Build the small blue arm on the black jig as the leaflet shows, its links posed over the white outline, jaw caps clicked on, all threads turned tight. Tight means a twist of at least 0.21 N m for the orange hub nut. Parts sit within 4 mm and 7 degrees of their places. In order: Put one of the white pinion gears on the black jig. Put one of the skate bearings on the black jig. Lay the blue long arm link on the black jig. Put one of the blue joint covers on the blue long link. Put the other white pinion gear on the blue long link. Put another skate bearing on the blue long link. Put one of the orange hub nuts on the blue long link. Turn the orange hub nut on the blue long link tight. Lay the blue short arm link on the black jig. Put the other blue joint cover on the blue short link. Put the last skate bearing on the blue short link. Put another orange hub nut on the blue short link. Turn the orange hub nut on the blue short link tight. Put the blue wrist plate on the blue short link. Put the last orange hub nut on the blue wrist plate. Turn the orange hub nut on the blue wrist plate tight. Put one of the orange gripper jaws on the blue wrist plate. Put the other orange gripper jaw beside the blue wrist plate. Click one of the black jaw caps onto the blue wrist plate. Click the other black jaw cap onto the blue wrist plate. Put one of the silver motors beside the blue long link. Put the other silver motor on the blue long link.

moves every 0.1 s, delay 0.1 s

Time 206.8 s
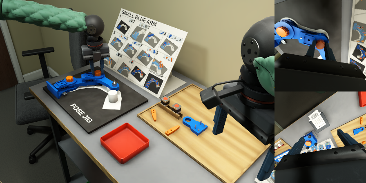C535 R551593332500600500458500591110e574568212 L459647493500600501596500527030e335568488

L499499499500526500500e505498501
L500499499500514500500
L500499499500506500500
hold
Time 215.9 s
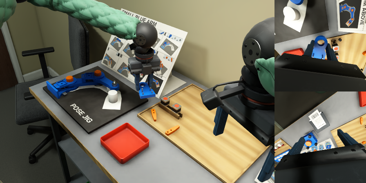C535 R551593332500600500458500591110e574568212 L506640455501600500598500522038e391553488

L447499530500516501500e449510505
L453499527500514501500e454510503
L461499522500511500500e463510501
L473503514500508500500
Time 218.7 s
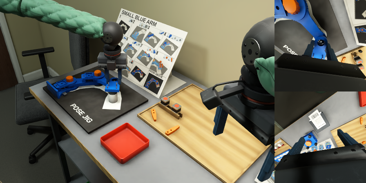C535 R551593332500600500458500591110e574568212 L479646472500600500600500492038e357562491

L499502500
L499503500
L499504500
L499499500
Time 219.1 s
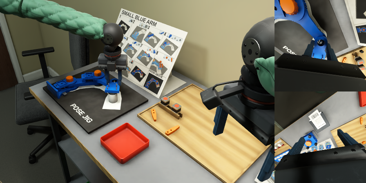C535 R551593332500600500458500591110e574568212 L479648472500600499600500491038e357563491

hold
L499499500
hold
hold
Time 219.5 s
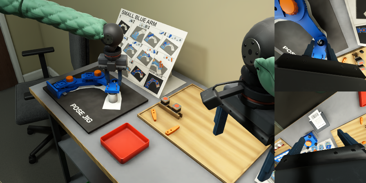C535 R551593332500600500458500591110e574568212 L479648472500600499600500491038e357563491

hold
hold
hold
hold
L498500500500501500500
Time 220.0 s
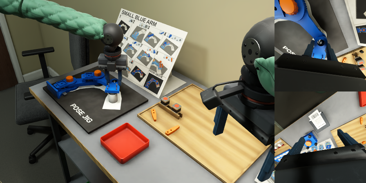C535 R551593332500600500458500591110e574568212 L479648472500600499600500491038e357563491

hold
hold
hold
L499499500
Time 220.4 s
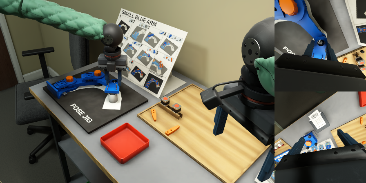C535 R551593332500600500458500591110e574568212 L479648472500600499600500491038e357563491

L499500500
L499501499
L499502499
L499503500
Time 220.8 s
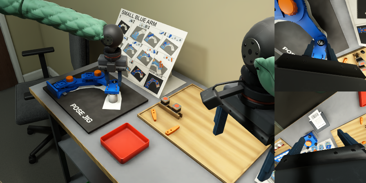C535 R551593332500600500458500591110e574568212 L479649472500600499600500491038e357563491

L499503500
L499502499
hold
hold
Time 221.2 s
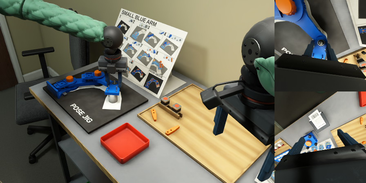C535 R551593332500600500458500591110e574568212 L479650472500600499600500491038e357564491

L499500500500500500510
L499500500500500500508
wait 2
L499498500
L499494500
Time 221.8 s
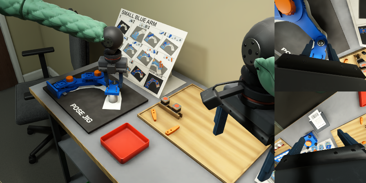C535 R551593332500600500458500591110e574568212 L479651472500600499600500491047e358564491

L499488499
L502478498500498500500
L508472496500495500500e512488499
L521475492500488500500e527485499
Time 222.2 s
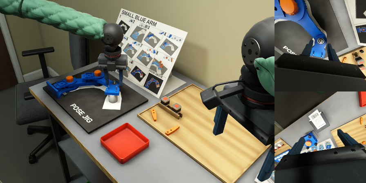C535 R551593332500600500458500591110e574568211 L479646472500600499600500492046e357563491

L536482487500480500500e544485499
L549491484500473500500
L557497483501468500500
L560499484501467500500e570492492
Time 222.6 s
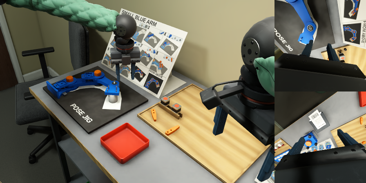C535 R551593332500600500458500591110e574568212 L495638467500600499598500521046e373556490

L560498486500467500500e568493489
L560498488500466499500e567497486
L562498490500465499500e567500483
L562498494501465499500e566502480
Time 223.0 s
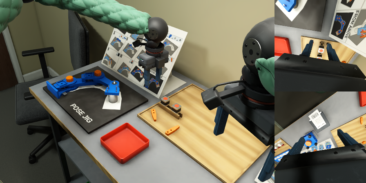C535 R552593332500600500458500591110e574568212 L522638460499600499575501566046e401552485

L563498496501465499500e566504477
L562499498500466499500e565507474
L561499501500466499500e562511472
L559500503501467499500e562515469
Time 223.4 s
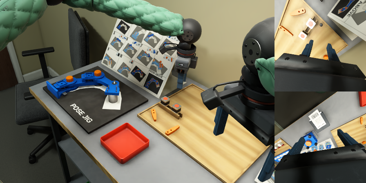C535 R552593332500600500458500591110e574568212 L550638458499600499531501595046e428552476

L556502505501469499500e560518467
L551509506501472499500e556524467
L541517507501477499500e549529470
L528524506500484499500e538532477
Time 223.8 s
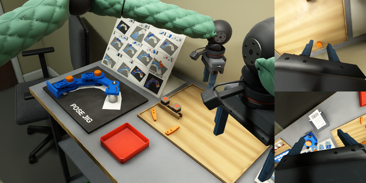C535 R552593332500600500458500591110e574568212 L576640459499600500484500599046e451557463

L515526505500491499500e526529484
L506524503501496499500
L500517502501498499500
L498509501
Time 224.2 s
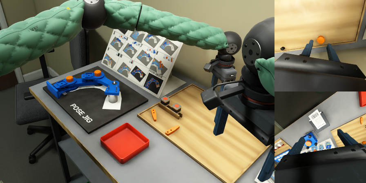C535 R552593332500600500458500591110e574568212 L585652461500600500468500595046e461565457

L498503500
L499500500
hold
hold
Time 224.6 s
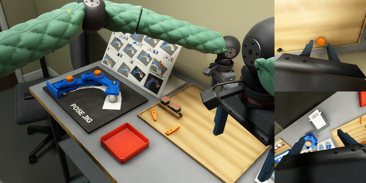C535 R551593331500600500458500591110e574568212 L585655461500600500467500594046e461567457

L498498500
hold
hold
L497497500
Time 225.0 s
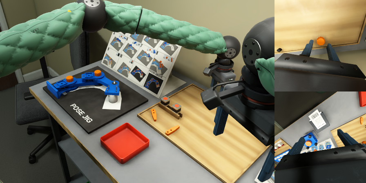C535 R551593332500600500458500591110e574568212 L585655461500600500467500594046e461567457

hold
hold
L498499500
hold
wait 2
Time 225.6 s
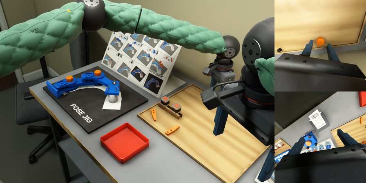C535 R551593332500600500458500591110e574568212 L585654461500600500467500594046e461567457

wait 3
L499502501500501500500
L499507501
L499510501
L499510501
L498509500
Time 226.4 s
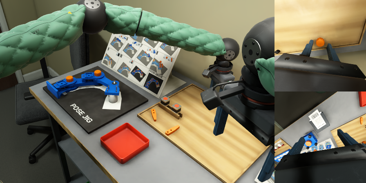C535 R551593332500600500458500591110e574568212 L585658462500600500468500595046e461569457

L498506499
hold
hold
L498498500500500500460
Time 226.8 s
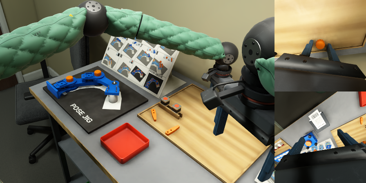C535 R551593332500600500458500591110e574568212 L585661462500600500468500595046e461571457

L498498500500500500460
L499498500500500500460
L499498500500500500470
hold
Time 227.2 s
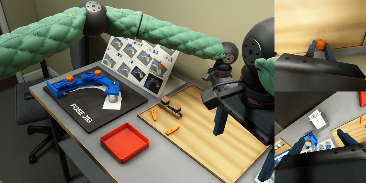C535 R551593332500600500458500591110e574568212 L585661462500600500468500595030e461571457

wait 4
L498495500
L497490500500499499500e506501495
L491479501500496499500e501492499
L482469502500491500500e491486505
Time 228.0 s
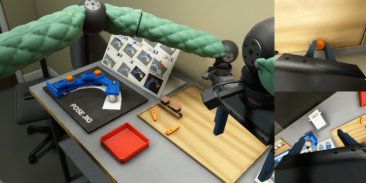C535 R552593332500600500458500591110e574568212 L584658462500600500466500594030e461570457

L468461504500483500500e477476513
L455458505499476500500e468467517
L447461506499472500500
L444466506499469501500
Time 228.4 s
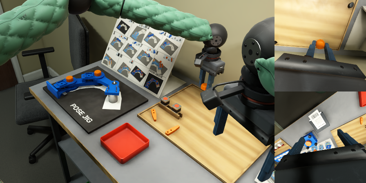C535 R551593332500600500458500591110e574568212 L572644463501600500445500584030e448555465

L441475507499467501500e457474516
L438483508499465501500e454475515
L437491508499464501500e454481514
L435496508500464501500e450493517
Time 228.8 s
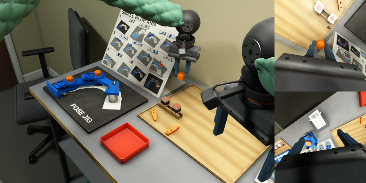C535 R551593332500600500458500591110e574568212 L544633467501600500409500541030e425540473

L435499507500464501500e448503519
L434500508499463500500e444510520
L435499508499464500500e444512518
L435499508500464501500e445509513
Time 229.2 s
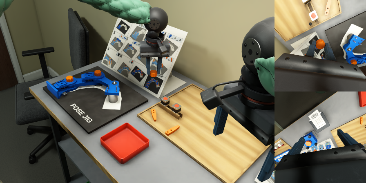C535 R551593332500600500458500591110e574568212 L516632470501600500401501488030e398537481

L439499507500466501500e446517512
L441500506500467500500
L449500506499471500500
L458501505499477501500
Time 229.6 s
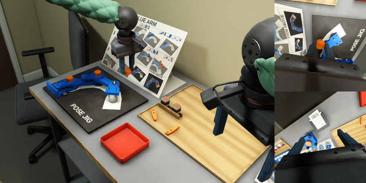C535 R551593332500600500458500591110e574568211 L490632473501600500419501441030e371542486

L471508503500484501500e479515504
L483513502500490501500e489523507
L491516502500495500500
L496516500
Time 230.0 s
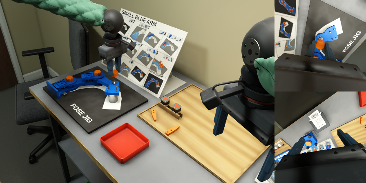C535 R551593332500600500458500591110e574568211 L479637474500600500434500425030e358548487

L498511499
L499505499
hold
hold
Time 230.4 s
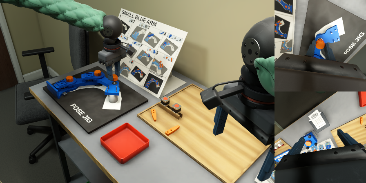C535 R551593332500600500458500591110e574568212 L479641474500600500434500424030e357551488

hold
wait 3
L500499499
hold
hold
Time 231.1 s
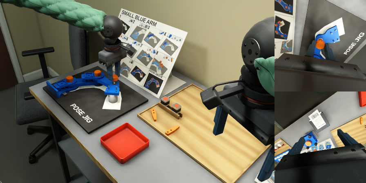C535 R551593332500600500458500591110e574568212 L479641474500600500434500425030e358551488

L499499500
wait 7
L498501499
L498503499
L498503500
L499503500
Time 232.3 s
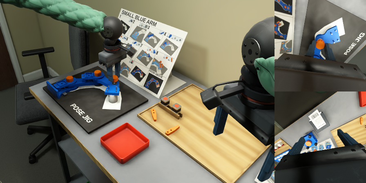C535 R551593332500600500458500591110e574568212 L479642474500600500434500425030e358551488

L499503500
L499503500
L499503500
L499503499
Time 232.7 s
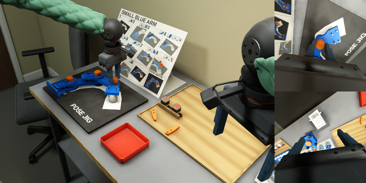C535 R551593332500600500458500591110e574568212 L479644474500600500434500425030e358552489

L499499500
hold
hold
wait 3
L498499499500513500500
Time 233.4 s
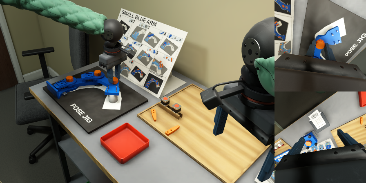C535 R551593332500600500458500591110e574568212 L479645474500600500434500425030e358552489

L498499499500528500500
L499499499500541500500e506505502
L499499499500549500500
L499499499500553500500e506507502
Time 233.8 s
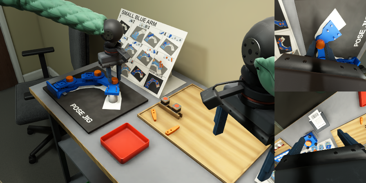C535 R551593332500600500458500591110e574568212 L479645474500600500407500463030e358554489

L499499500500555500500
L499499500500555500500e505506502
L499499500500554500500
L499499499500554500500e506506502
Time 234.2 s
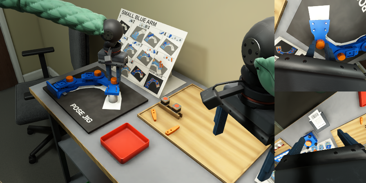C535 R551593332500600500458500591110e574568212 L479645474500600500410500543030e357556490

L499499499500555500500
L499499499500554500500e505507502
L499499499500555500500e506504501
L499499499500554500500
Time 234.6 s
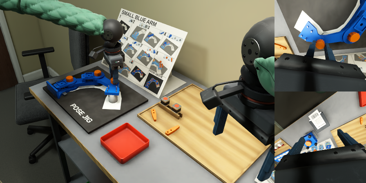C535 R551593332500600500458500591110e574568212 L479645474500600500471500596030e357559490

L499499499500554500500e506506502
L499499499500554500500
L499499499500555500500e505506502
L499499499500554500500
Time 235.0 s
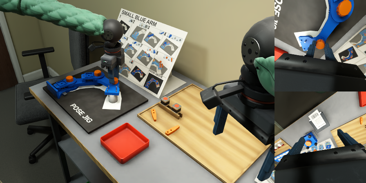C535 R551593332500600500458500591110e574568212 L479645475500600500551500586030e356561491

L499499499500555500500e506504501
L499499499500555500500
L499499499500554500500e505506502
L499499499500554500500e506503501
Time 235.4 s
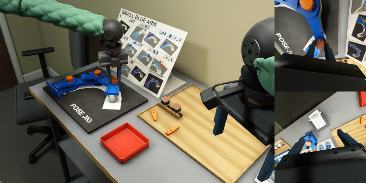C535 R551593332500600500458500591110e574568212 L479645475500600500598500521030e356562491

L499499499500555500500
L499499498499554500500e504507502
L499499499499555500500
L499499499500554500500e507503501
